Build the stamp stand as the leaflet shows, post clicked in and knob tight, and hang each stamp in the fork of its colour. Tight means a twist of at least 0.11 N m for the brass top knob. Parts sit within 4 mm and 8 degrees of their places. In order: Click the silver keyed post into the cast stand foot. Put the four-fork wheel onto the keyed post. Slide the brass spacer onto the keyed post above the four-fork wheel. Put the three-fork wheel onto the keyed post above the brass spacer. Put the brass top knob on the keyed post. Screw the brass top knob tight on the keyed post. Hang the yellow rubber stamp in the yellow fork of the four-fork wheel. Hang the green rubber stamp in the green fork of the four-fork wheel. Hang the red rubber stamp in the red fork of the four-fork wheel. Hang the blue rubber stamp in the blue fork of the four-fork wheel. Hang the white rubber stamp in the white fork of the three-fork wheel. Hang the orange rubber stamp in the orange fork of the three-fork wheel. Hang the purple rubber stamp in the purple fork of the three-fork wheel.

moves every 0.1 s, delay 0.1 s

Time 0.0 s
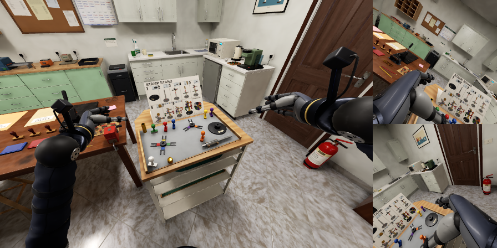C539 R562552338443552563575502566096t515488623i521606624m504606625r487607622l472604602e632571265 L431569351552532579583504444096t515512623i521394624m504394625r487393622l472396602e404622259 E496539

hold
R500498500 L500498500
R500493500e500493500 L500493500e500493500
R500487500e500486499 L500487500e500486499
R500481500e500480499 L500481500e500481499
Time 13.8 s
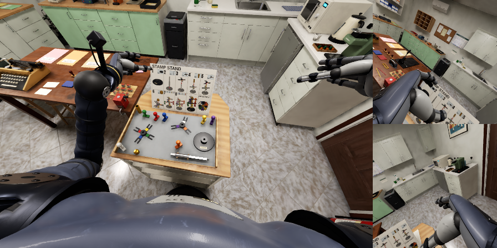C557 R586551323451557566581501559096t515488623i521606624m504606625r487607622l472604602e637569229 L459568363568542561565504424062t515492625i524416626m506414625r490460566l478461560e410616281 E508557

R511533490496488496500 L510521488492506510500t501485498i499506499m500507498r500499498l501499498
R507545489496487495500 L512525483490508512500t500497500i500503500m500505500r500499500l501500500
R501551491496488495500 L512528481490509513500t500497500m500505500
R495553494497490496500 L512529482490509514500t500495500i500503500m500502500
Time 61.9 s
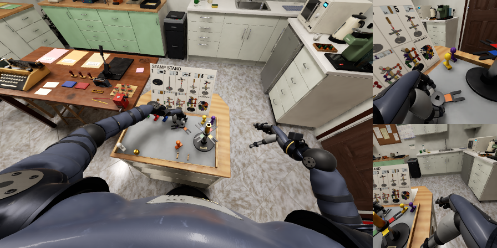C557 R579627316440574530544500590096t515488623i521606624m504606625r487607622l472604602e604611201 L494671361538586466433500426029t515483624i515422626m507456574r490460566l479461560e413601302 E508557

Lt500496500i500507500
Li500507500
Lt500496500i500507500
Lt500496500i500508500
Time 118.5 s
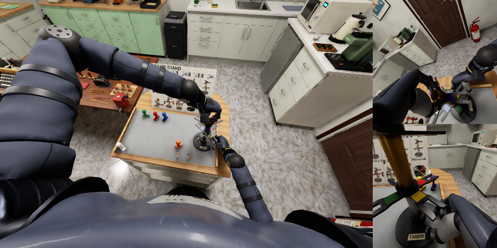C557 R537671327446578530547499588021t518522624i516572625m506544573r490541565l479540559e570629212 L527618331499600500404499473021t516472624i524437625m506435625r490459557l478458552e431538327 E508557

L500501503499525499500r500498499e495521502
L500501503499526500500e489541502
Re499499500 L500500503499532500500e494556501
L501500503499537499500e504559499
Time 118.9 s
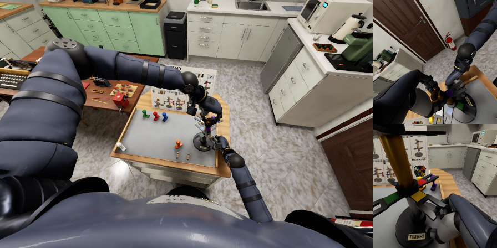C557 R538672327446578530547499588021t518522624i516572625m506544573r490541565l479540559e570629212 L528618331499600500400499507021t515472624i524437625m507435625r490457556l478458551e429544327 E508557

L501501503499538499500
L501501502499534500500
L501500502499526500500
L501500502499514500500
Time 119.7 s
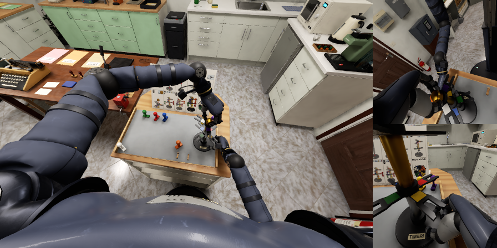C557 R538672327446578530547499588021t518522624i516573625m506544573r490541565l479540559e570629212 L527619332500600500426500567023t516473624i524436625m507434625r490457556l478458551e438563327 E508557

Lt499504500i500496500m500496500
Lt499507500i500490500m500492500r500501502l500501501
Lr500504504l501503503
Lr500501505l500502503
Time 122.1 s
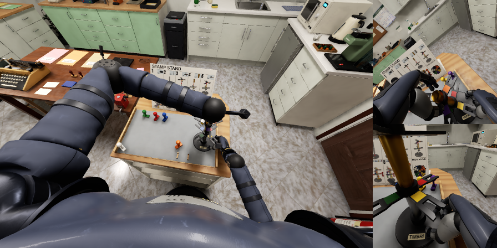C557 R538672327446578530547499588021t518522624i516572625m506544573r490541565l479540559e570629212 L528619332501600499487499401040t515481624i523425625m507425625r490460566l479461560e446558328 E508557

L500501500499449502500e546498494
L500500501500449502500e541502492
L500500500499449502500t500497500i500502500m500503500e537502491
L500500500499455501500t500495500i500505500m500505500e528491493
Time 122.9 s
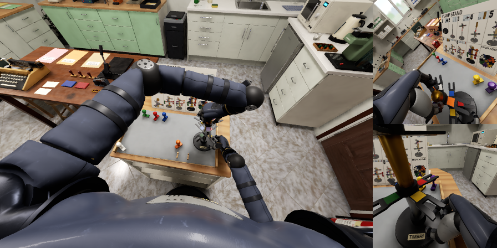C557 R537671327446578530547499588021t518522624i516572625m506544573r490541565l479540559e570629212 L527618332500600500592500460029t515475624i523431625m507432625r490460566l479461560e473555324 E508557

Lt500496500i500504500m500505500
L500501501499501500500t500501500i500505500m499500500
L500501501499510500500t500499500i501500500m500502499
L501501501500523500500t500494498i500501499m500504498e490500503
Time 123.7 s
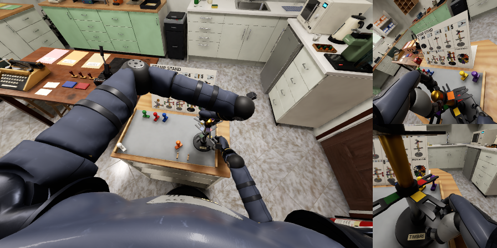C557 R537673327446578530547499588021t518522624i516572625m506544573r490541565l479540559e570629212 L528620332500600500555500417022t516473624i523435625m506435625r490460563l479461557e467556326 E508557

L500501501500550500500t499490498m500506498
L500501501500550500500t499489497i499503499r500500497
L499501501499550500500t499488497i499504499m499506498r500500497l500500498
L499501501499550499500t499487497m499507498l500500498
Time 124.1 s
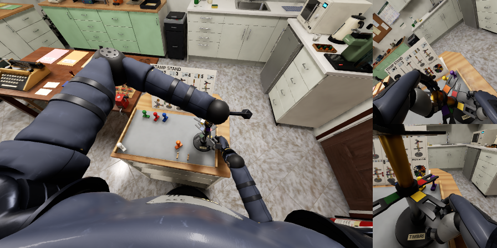C557 R537673327446578530547499588021t518522624i516572625m506544573r490541565l479540559e570629212 L528620332500600500484500401022t516472624i523436625m507435626r490460560l479460554e451550329 E508557

L499501502500550499500t499488497r500499497l500500498e458489497
L499501502500550499500l500499498
L500501502499545500500m500507497
L500501502499539500500t498488497r499499499e488481496
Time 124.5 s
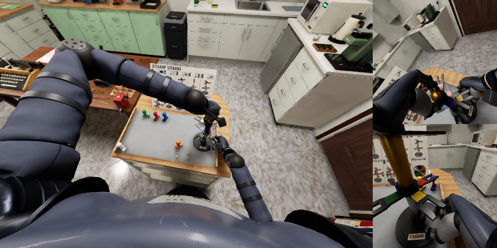C557 R538672327446578530547499588021t518522624i516573625m506544573r490541565l479540559e570629212 L528619331499600500422500438021t516472624i523436625m506435626r491459557l479460552e434545328 E508557

L500501502499536499500
L500501502499531499500
L500501503499527499500t498489497r500498499l500499500
L500501503499525500500e496519502
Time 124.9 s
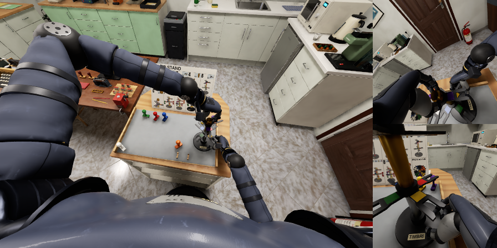C557 R537671327446578530547499588021t518522624i516572625m506544573r490541565l479540559e570629212 L527618331500600500401500483021t516472624i523436625m506435625r490458556l479459551e431537326 E508557

L501501503499526500500e490540502
Re500499500 L501501503499532500500e494556501
L500500502499537500500e504558499
L500501503499537500500
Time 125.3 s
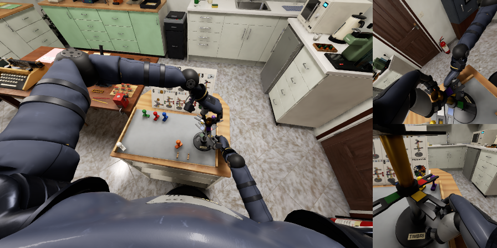C557 R538672327446578530547499588021t518522624i516573625m506544573r490541565l479540559e570630212 L528619332500600500403500526021t516472624i523436625m506435625r490457556l478458551e429551327 E508557

L501501502499534500500
L501500502500525500500
L501500502499514500500
L501501502499506500500t498494498i500502499m500503499
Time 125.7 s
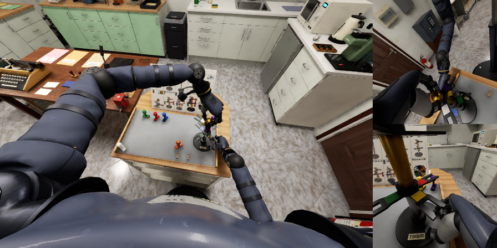C557 R537672327446578530547499588022t518522624i516573625m506544573r490541565l479540559e570629213 L527619332500600500423500564021t516472624i523436625m506435625r490457556l478458551e436563327 E508557

Lt501500500i500500501m500501500
Lt500502500i500498500m500498500
Lt500503500i500497500m500497500
Lt499504500i500496500m500496500
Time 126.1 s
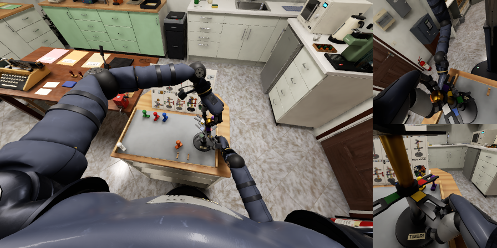C557 R538672327446578530547499588022t518522624i516573625m506544573r490541565l479540559e570629212 L528619332500600500425501566025t517474624i524434625m506434625r490457556l478458551e437563327 E508557

L500500501t499507500i500492500m500492500r500501502l500501501
Lr500504503l500500503
Lr500501505l501502505
Lr500501503l500501503
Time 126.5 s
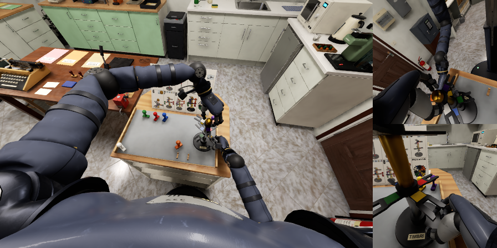C557 R537672327446578530547499588022t518521624i516573625m506544573r490541565l479540559e570629212 L527619332500600499425501566039t515480624i524427625m506426625r490459558l478459553e437563327 E508557

Lr500499505l501503504
L501500501500493500500
L500501501500481500500r500499503l501501503
L499501501500471500500r500500502
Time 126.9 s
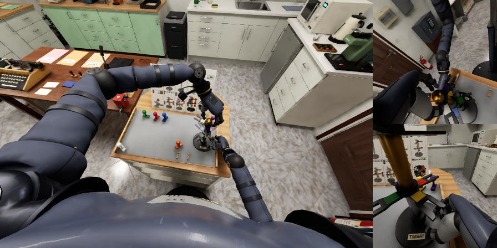C557 R537672327446578530547499588022t518521624i516572625m506544573r490541565l479540559e570629212 L528619332500600499420500560040t515481624i524426625m506425625r490459563l479462558e436563327 E508557

L499500501500465500500e479481499
L500500500500462500500l500499501
L501500500500464500500r500501501e490471500
L501500500500467500500e497472501
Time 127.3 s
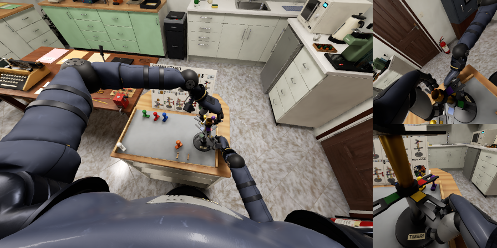C557 R538672327446578530547499588022t518521624i516573625m506544573r490541565l479540559e570629212 L527619332500600500401500513041t515481624i524426625m506425625r490459565l479461559e428556327 E508557

L500500501500469500500e500478500
Re499501500 L500501500499468500500
L500501500499465500500
L501499502500463500500
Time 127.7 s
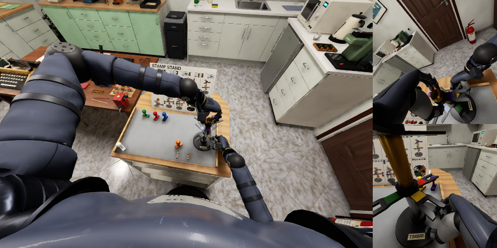C557 R537672327446578530547499588022t518521624i516573625m506544573r490541565l479540559e570630212 L527619331500600499406500467041t515481624i524426625m506425625r490460566l479461560e427547327 E508557

L501501502500458500500
L502500502500453501500
L501501501500450501500e538515504
L501501501500449501500
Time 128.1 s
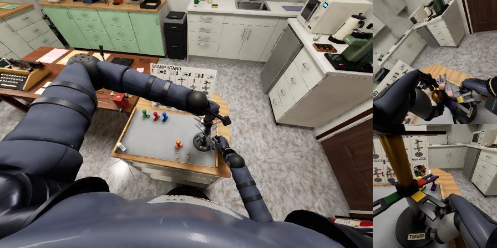C557 R538672327446578530547499588022t518521624i516573625m506544573r490541565l479540559e570629212 L528619332500600499444499417041t515481624i524426625m506425625r490460566l479461560e433554328 E508557

L501501501500448501500e548514500
L501500501500448501500
L500501500500449502500e547504496
L500502500500449502500e547497494
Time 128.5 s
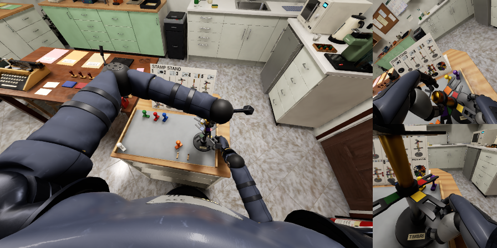C557 R537672327446578530547499588022t518521624i516573625m506544573r490541565l479540559e570629212 L528619332502600499516499401041t515481624i524426625m506425625r490460566l479461560e451560328 E508557

L500500501500448502500e540503492
L500500500499449501500t500497500i500502500m501503500e536502491
L500501500499456501500t500495500i500505500m501505500e529491493
L500500500500465501500m500505500e521486495
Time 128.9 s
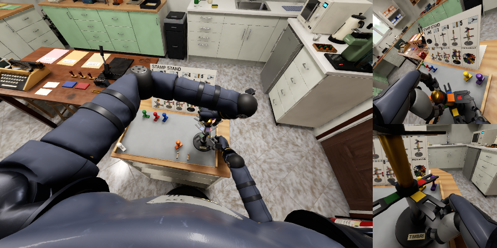C557 R537672327446578530547499588022t518521624i516573625m506544573r490541565l479540559e570629212 L527619332501600500573499432040t515481624i524426625m506426625r490460566l479461560e468560325 E508557

L500500500499478500500t499496500i500505500m500505500
Lt499496500i500505500m500505500
Lt500496500m500505500
Lt500496500i500505500m500505500
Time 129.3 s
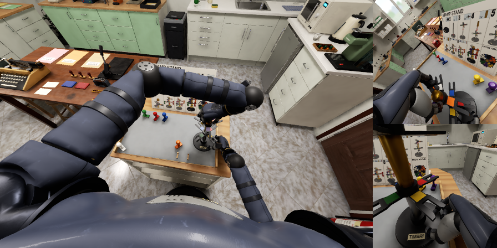C557 R537672327446578530547499588022t518521624i516572625m506544573r490541565l479540559e570629212 L528619332500600499592499461026t515475624i524433625m507433626r490460566l479461560e473557323 E508557

L500501501500501500500t500496500i501500500m500501500
L500501501500511500500t500496499i500502499m500502499
L500501501500524500500t501491498i499504499m500504498r500500498l500500498e491499503
L500501501500537500500t501486496i498508498m500507497r500500497e480503506
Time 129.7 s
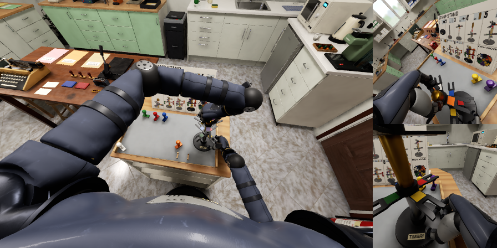C557 R537672327446578530547499588022t518521624i516572625m506544573r490541565l479540559e570629212 L527619332500600499587499451024t515473625i524434625m506434626r490460566l479461560e473556324 E508557

L500500502500546500500i499507498l501500497
L500500501500551500500t501486496i499508498m500508497r500500497
L500500502500552500500r500500497l501499498
L500500501500552499500l500500498
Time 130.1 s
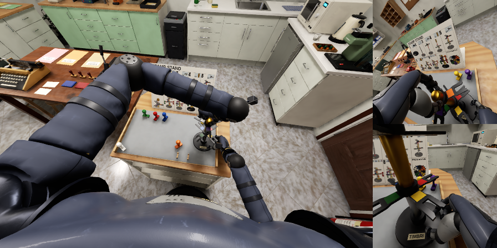C557 R538671327446578530547499588022t518521624i516573625m506544573r490541565l479540559e570629212 L527619332500600499536500407022t515472624i524435625m507435625r490460562l479461556e463554327 E508557

L500500501500553499500m499507498r500500497l500500498
L500500501500553499500e455486501
L500501501499552500500r500499497l500499498
L500501501499552500500e460486496
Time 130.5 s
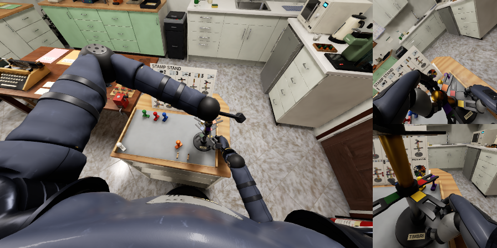C557 R538672327446578530547499588022t518521624i516573625m506544573r490541565l479540559e570629212 L528619332500600500460500408022t516472624i524435625m506436625r491460559l479460554e445549329 E508557

Re499500500 L500501501499552499500
L500501501499546499500t500486496r499499498l500499498
L500501501499537499500
L500501501499529499500
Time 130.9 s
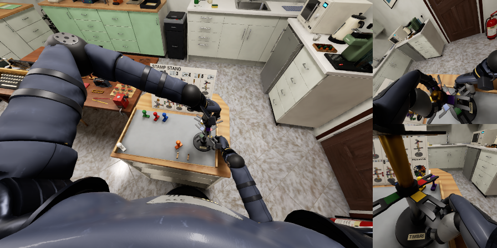C557 R538672327446578530547499588022t518521624i516572625m506544573r490541565l479540559e570629212 L528619331499600500410499456021t516472624i524435625m506436625r490459557l478459552e432542327 E508557

L500501502499524499500r500498499
L500500502499522500500
L500500502500522500500t499488497i499507498m501506498
L500500501500523499500t499489497i499506498m501505498
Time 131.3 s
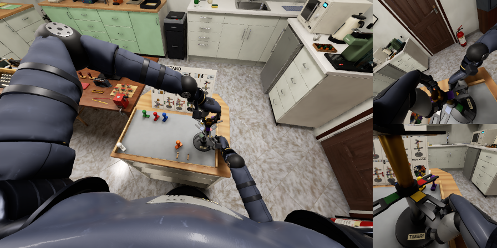C557 R537672327446578530547499588022t518521624i516573625m506544573r490541565l479540559e570629212 L527619332500600499401500487021t515472624i524435625m506436625r490457556l478459551e431537327 E508557

L500500501500523499500t499491498i499505499
L500500501500523500500
L500500501500523500500
L500501501500523500500t498489497i499507498
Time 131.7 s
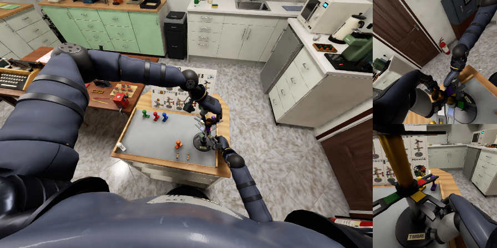C557 R538672327446578530547499588022t518521624i516572625m506544573r490541565l479540559e570629212 L527619332500600499403500524022t516472624i524434626m507436625r490457556l478459551e430547327 E508557

L500501501500522500500t497488497e512512502
L500500500500520500500t497487497i499508498m500506498
L500500500500516500500t497488497i499507498
L500500501500510500500t499495499i500502500m500503499
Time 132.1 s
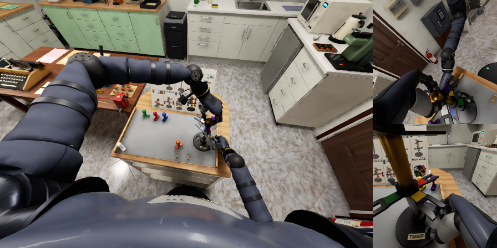C557 R537672327446578530547499588022t518521624i516572625m506544573r490541565l479540559e570629212 L527619332500600499413501549021t517472624i524436625m507435625r490457556l478459551e434553328 E508557

Lt500501500i500498500m500499500
Lt499502500i500497500m500498500
Lt499504500i500496500m500497500
Lt499504500i500495500m500496500
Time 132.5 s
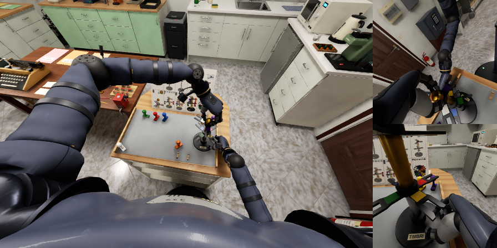C557 R537672327446578530547499588022t518521624i516573625m506544573r490541565l479540559e570629212 L527619332500600499418501557025t518474625i524434625m507434626r490457556l478459551e435554328 E508557

Lt499507500i500492500m500492500r500502504l500500502
Lt499505500l500501503
Lt498504500r500502507l501503504
Lr500500504l501502505
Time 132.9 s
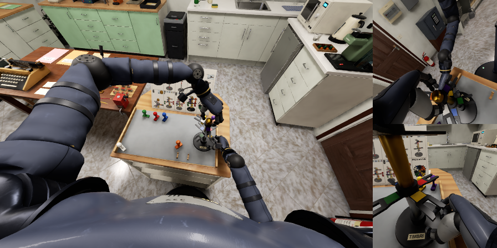C557 R537672327446578530547499588022t518521624i516573625m506544573r490541565l479540559e570629212 L527619332500600499418501557039t516480625i524426625m507426626r490459559l478459553e435554328 E508557

L501501501500499500500r500500504l500500503
L501501501500492500500r500500502l500500503
L500501501500483500500r500500502
L499500501500473500500r500500502
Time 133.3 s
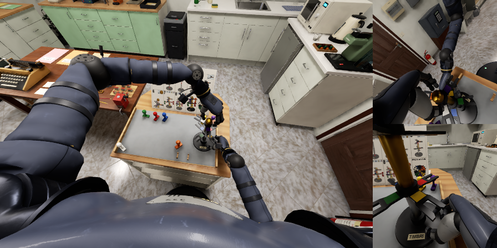C557 R537672327446578530547499588022t518521624i516572625m506544573r490541565l479540559e570629212 L528619332500600499415500553041t515481625i524425625m507425626r490459564l478460557e435554328 E508557

L500500501500466500500l500500501e489469498
L500500501500468500500r500501501
L501500501500473500500r500501501
L501500500500483500500
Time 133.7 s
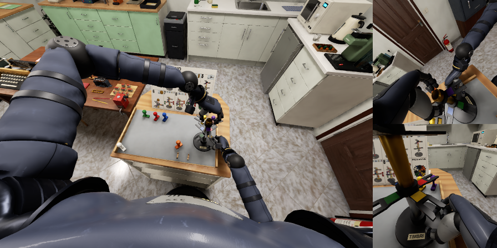C557 R538672327446578530547499588022t518521624i516573625m506544573r490541565l479540559e570629212 L527619332500600500400500508041t515481625i524425625m507425626r490459566l478461559e431543327 E508557

hold
hold
Lt500497500i500502500m500503500
Lt500495500i500505500m500506500
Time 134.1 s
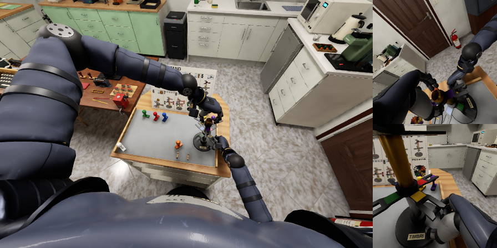C557 R537672327446578530547499588022t518521624i516573625m506544573r490541565l479540559e570629212 L527619332500600500400500497041t515481625i524425625m507425626r490460566l478461559e432537327 E508557

Lt500495500
Lt500495500i500505500m500506500
Lt500495500i500505500m500506500
Lt500495500i500505500m500506500
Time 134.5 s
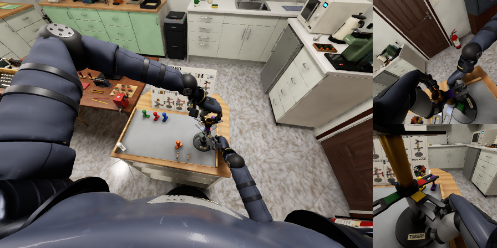C557 R537672327446578530547499588022t518521624i516573625m506544573r490541565l479540559e570629212 L527619332500600500400500497030t515476625i524430625m507431626r490460566l478461559e432537327 E508557

Lt500500499i500505500m500506500
Lt500501500i500505500m500501500
Lt500497499i500501500m500502499
Lt501490498i499502499m500504498r500500499
Lt501486497i499503498m499506497r500500497l501500497
hold
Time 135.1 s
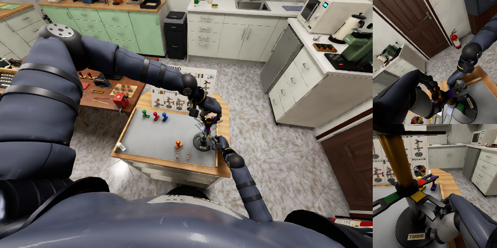C557 R537672327446578530547499588022t518521624i516573625m506544573r490541565l479540559e570629212 L527619332500600500400500497024t515475624i524435626m507436626r490460566l478461559e432537327 E508557

Lt501489498i500504499r500500497
L500500501500508500500i500505499m500506498r500500497l501499498
L500500501499517500500t501489498r500500497l501499498
L500501501499522500500i499505499r500500497l500499498
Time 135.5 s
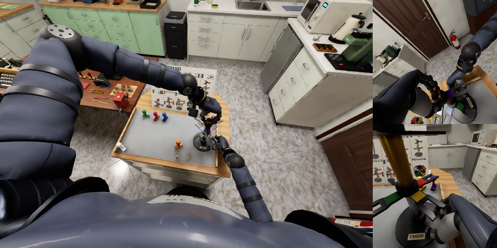C557 R538672327446578530547499588022t518521624i516573625m506544573r490541565l479540559e570629212 L527619332500600500400500499022t515473624i524435625m506436625r490460563l479461556e431539327 E508557

L500501500500524500500t499489497i499506499m500506498r500500497l500500498
L500500500500524500500t498488497i499507498l500500498
L500500499500524500500t498487497i499509498m500506498r500499498l500499498
L500500499500521500500t498487496e513510502
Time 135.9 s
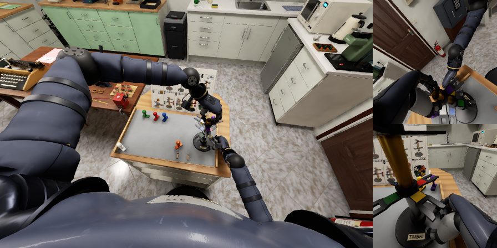C557 R537672327446578530547499588022t518521624i516572625m506544573r490541565l479540559e570629212 L527619332500600500406500534021t517472624i524434626m506438625r491460559l479460553e431550327 E508557

L500500499500517500500t497487496i499509497r499499498l500499499
L499501499500511500500r499499499l500499499
L499500499
L499500499
